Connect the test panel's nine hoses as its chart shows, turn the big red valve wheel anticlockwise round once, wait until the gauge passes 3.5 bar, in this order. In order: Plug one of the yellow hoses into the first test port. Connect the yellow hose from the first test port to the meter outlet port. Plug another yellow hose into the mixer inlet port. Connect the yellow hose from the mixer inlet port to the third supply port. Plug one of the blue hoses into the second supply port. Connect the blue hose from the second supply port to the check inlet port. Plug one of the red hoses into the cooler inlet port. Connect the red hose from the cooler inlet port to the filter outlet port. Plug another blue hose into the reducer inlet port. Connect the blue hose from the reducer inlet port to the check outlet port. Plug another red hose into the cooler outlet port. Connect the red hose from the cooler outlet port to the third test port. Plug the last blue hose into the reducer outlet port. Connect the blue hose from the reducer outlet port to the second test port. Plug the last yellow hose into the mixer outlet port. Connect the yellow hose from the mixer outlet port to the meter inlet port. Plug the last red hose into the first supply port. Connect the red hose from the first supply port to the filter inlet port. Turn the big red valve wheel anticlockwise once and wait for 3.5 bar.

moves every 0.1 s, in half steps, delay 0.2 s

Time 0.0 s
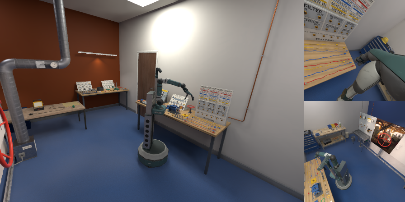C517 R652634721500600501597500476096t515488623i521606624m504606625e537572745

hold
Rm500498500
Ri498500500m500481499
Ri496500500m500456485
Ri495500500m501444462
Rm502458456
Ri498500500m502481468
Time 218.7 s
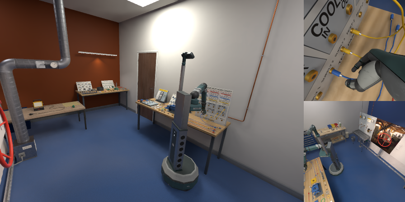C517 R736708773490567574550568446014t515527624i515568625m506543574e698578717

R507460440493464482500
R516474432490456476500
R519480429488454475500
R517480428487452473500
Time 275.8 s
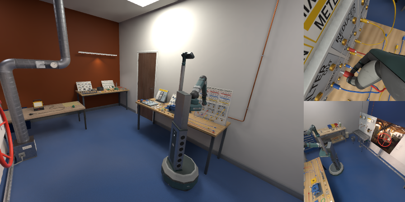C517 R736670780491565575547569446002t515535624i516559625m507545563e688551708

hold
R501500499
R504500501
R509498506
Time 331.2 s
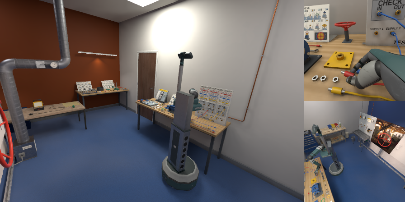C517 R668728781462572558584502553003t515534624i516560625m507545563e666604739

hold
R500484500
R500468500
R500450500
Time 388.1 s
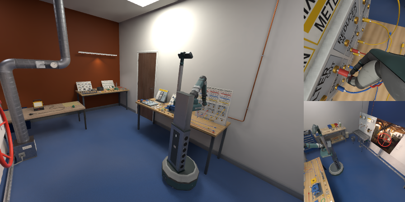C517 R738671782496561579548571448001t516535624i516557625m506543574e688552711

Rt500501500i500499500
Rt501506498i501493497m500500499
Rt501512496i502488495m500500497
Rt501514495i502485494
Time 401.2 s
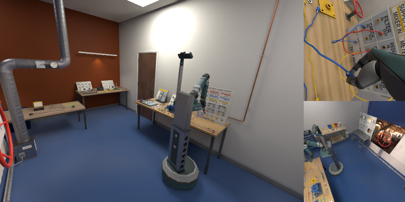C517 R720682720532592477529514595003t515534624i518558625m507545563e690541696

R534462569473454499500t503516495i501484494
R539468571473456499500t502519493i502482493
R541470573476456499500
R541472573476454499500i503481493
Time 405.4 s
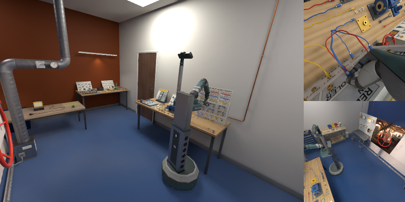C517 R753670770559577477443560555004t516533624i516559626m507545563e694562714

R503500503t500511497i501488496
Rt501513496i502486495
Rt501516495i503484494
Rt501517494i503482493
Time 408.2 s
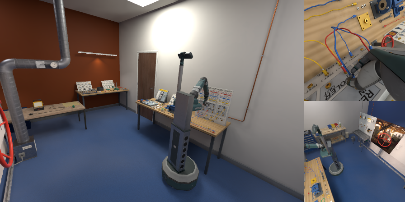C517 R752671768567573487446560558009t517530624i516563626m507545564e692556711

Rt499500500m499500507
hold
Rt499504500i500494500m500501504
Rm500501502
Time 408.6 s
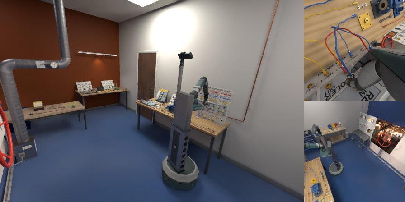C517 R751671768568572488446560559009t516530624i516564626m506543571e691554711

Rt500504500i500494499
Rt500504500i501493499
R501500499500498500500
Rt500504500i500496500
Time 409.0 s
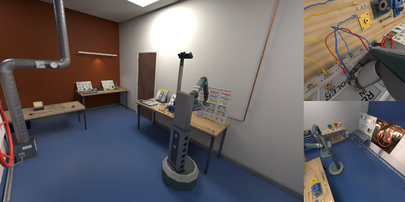C517 R751671768568572488446560559002t515534624i516558625m506544574e691554711

R500500500500500500500t500502500i500501500
Rt500504499i500496499
Rt501509497i502490497m500500497
Rt501513496i502485495
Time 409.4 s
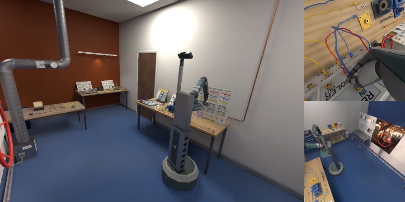C517 R751671768568572488446560559000t515536625i516556626m506544574e691555711

Rt501513496m500500497
Rm500500497
Rm500500497
Rm500500497
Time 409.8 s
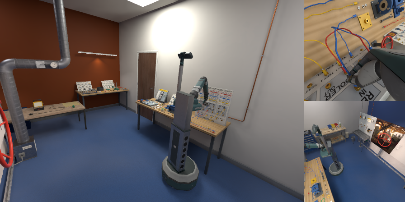C517 R751671768568572488446560559000t515537624i516554625m506544571e691555711

Rm500500497
R503500500
R507500504m500500497
R511500508
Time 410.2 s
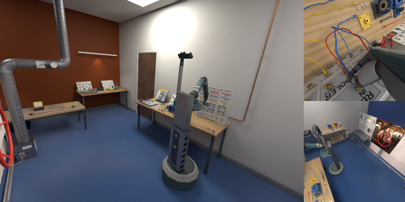C517 R751671768568572488446560559000t515537624i516554626m506544567e691555711

R513498513m500500497
R516494515
R519494515
R519494515t498514495m500501499
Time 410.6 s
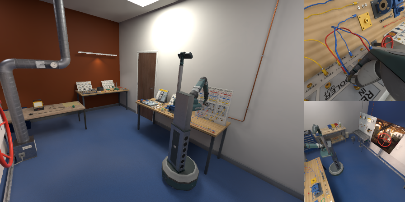C517 R752671769568573488446561558000t518537625i516554625m506544564e691556711

R520496514
R521496515
hold
R516498510
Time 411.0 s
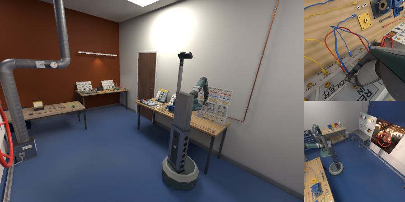C517 R752670769568573487446561558000t518537624i516554626m506545563e692556711

hold
R517496508
hold
hold
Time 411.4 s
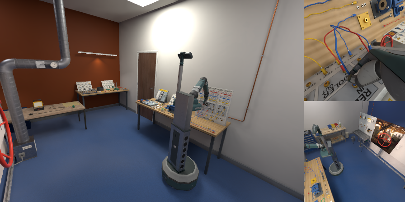C517 R753670770568573487446561558000t518537624i516554626m506545563e692557712

R513496504t498512496
R507496501t497506497i501495497m500499503
R504496499t497496499i500506499m500497505
R501496496t497490500i499512500m500500507
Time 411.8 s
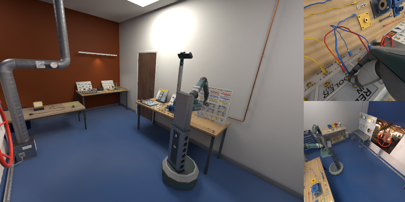C517 R753670770568573488446561558000t518537624i516554626m506545563e692556711

R497496494t498488501i499512500m500500505
R491496494t499492501i499510500m500500503
R486490497i500503500m500500502
R480480500m500500502
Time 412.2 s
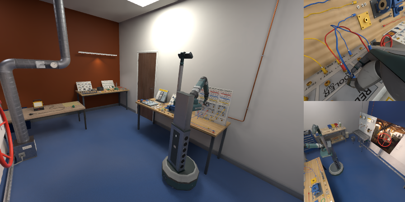C517 R752669769568572488446560559012t515528624i515566625m506544570e691555711

R469472501501500501500m500500502
R462466499m500500502
R457468487501502501500m500500502
R454476475503506503500
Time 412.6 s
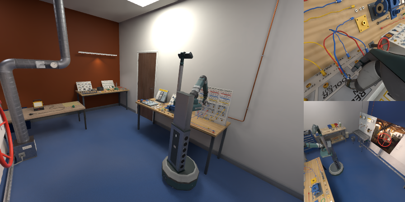C517 R747665769568573489446560559014t515526624i516568625m506543572e688550709

R446492484509520506500
R436506500516536510500
R431516514520544514500
R430518521524550515500
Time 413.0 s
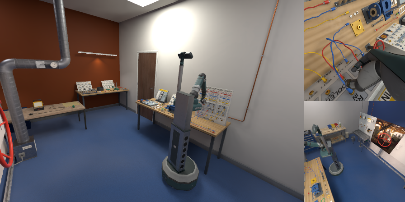C517 R734661765563576485453553571014t515526624i516568625m506543574e681542706

R431520520524550518500
R431522520524550518500
R430530521524550521500
R430540518526548522500
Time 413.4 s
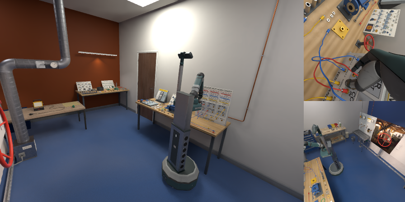C517 R720665769548585479475536590014t515526624i516568625m506543574e677541707

R430556518526548522500
R431566517526546525500
R431572517526546528500
R431574517526546528500
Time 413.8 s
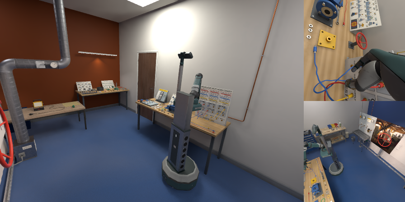C517 R705676773525595483506516598014t515526624i516568625m506543574e674543712

R431574517525544529500
R431574514526542531500
R431574514526542533500
R431576514525542535500
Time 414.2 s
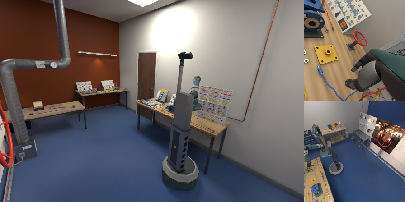C517 R689692777499600497537503593014t515526624i516568625m506543574e672554722

R435578512523538534500
R444578509520532531500
R463574506513520521500
R483566503507508510500
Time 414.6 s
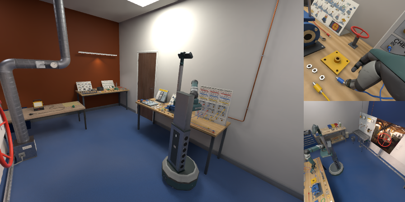C517 R674709780476595518562501578014t515526624i516568625m506543574e668570732

R494550500503502503500
R500532500
R501516499
hold
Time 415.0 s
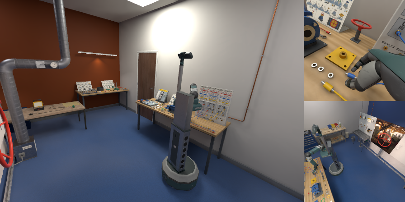C517 R670722781471593524567502574014t515526624i516568625m506543574e667585737

hold
hold
R507508504
R513516510500502500500
R519522512
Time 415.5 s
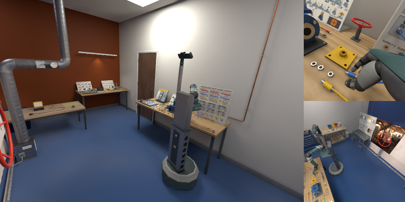C517 R671723781471593524567502574014t515526624i516568625m506543574e667587737

R523526517499502499500
R524532518499502499500
R526534517
R520532511
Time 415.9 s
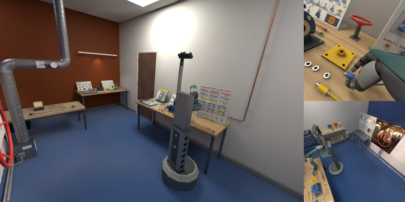C517 R674728784472593524568502573014t515526624i516568625m506543574e669592738

R511528505500502500500
R504520501
R501514499
hold
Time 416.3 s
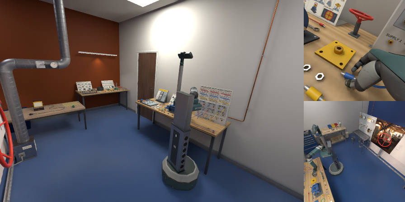C517 R678735787473593523569502572014t515526624i516568625m506543574e671600737

hold
Ri499499500
hold
Rt500505500i499496500
Ri500495500
R500502500t500505500i500495500
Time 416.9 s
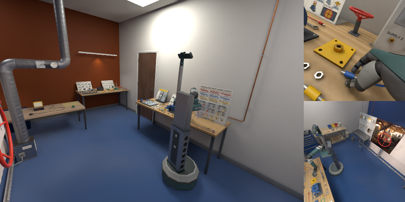C517 R678737787473593524569502572014t515526624i515567625m506543574e671601737

Rt500505500i501495500
Rt500504500i501495500
Rt500505500i501494500
Rt500503499i500496499
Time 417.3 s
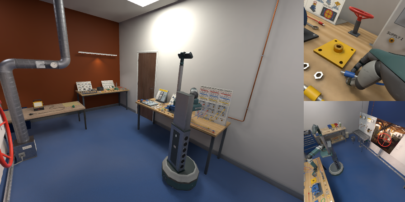C517 R678737787473593524569502572005t515533625i515562626m506543574e671601737

Rt501510496i501490496m500500498
Rt502517494i503483493m500500497
Rt502519493i503482493
R500500500t501513496i502488496m500500497
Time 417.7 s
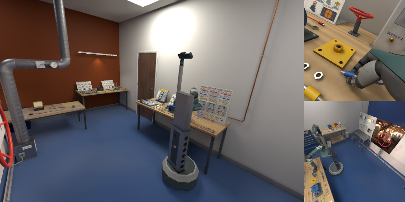C517 R678737787473593524569502572003t515534624i516560626m506544574e671601737

Rt501508498i501493498m500500497
Rm500500497
Rm500500497
Rm500500497
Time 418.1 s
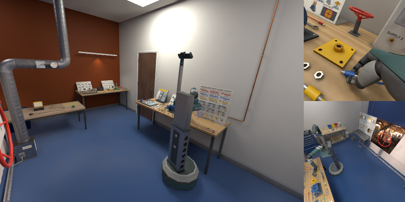C517 R678737787473593524569502572002t515534624i516559625m507544570e671601737

R500498500
Rm500500497
R500496500
R500490500
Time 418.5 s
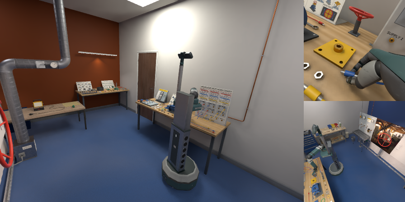C517 R678737787473593524569502572003t515534624i516559625m507544566e671601737

R500478500m500501498
R500470500
R500464500
R500464500
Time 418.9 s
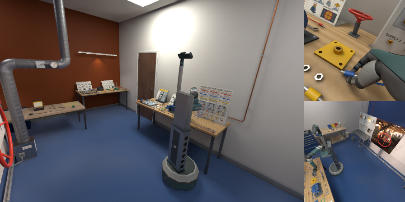C517 R678733787473593524569502572003t515534624i516559625m507545564e671599737

R500478500
hold
hold
hold
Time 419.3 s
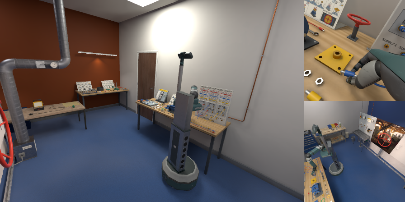C517 R678728787473593524569502572003t515534624i516559625m507545563e671592737

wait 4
R500484500
R500468500
R499450499
R500432500
R504412499499502501500
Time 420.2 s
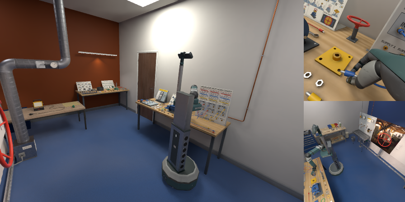C517 R678723787473593524569502572003t515534624i516559625m507545563e670586736

R510400496500508506500t501510497i501491497
R522396491502518513500t501512496i501489496
R537398488502530518500t501514495i502487495
R548404485502538524500t502516494i503485494
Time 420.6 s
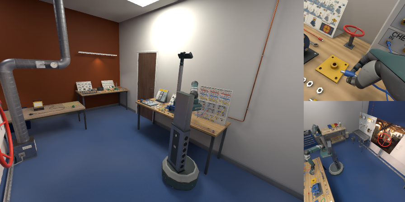C517 R679706786472593525571503570003t515534624i516559625m507545563e670572732

R553412482503542525500t502517494i503484494
R555424481503546525500t502518493i503483493
R556438479503546525500
R556454479503546525500
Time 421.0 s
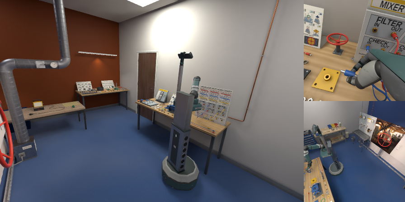C517 R689685784465587536586514549002t516535624i516559625m507545563e672553721

R556466479503546525500
R556474479505546524500
R556478479506546523500t501515495i502484494
R556478479506546523500t502517494i503483493
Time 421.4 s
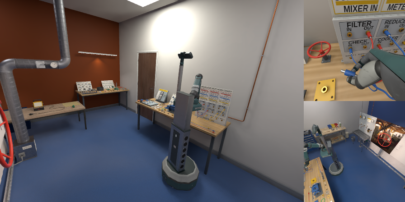C517 R700673780464578551593532517001t516536623i516559625m507545563e675545713

R556476479506546523500
R556476479506548523500
R556476479506548523500
R556478479507546521500
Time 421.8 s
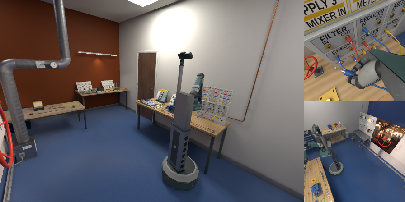C517 R712668776471569566587548487001t516536624i516559625m507545563e678542708

R555478478507546521500
R555476481507548521500
R555474481507548521500
R553476479506546520500
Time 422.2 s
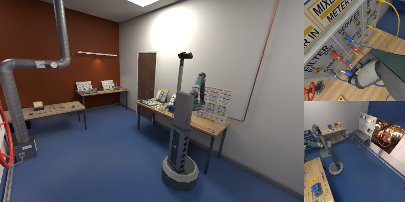C517 R724663773486562577568563462001t516536624i516559625m507545563e680540703

R549486481506542517500
R532536490504526510500
R514588494501510504500
R504610499
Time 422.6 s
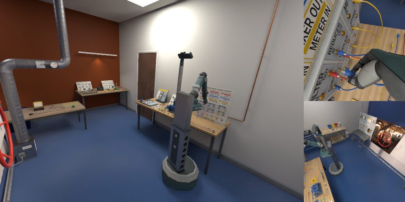C517 R736658769505557582541574447001t516536624i516559625m507545563e683539700

R501608499500500500500
R500592497
R500576497
R500556497
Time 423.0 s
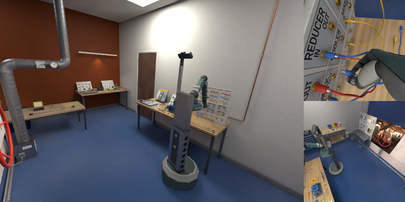C517 R738679769508556582537575445001t516536624i516559625m507545563e691552708

R501540499
R510520510t501514495i502486495
R516508521t500508497i501491497
R510506532500498500500t500506498i501493498
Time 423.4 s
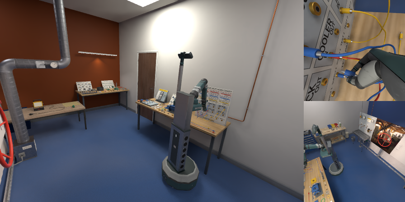C517 R738693769508556582537575445001t516536624i516559625m507545563e695563713

R499506538500494500500
R488504536500494500500t501508498
R482504530500494500500
R482504524500494500500
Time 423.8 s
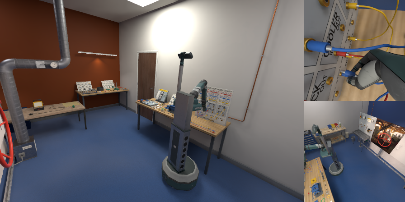C517 R740694775506556582538575446002t515535624i516559625m507545563e695566716

R485502519500496500500
R492500511
hold
hold
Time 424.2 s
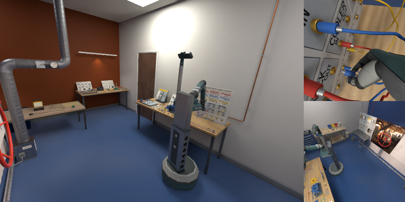C517 R736695781503556582540575447002t515535624i516559625m507545563e693568718

hold
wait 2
R501500501501498499500
R504500504
R509502506501498499500
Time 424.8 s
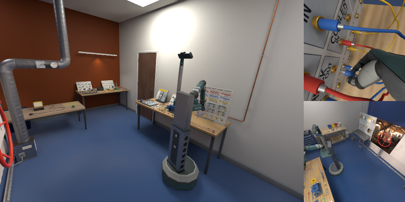C517 R736695781503556583541575448002t515535624i516559625m507545563e693568718

R510502507503498497500
R509500508
R507500507
R507500507
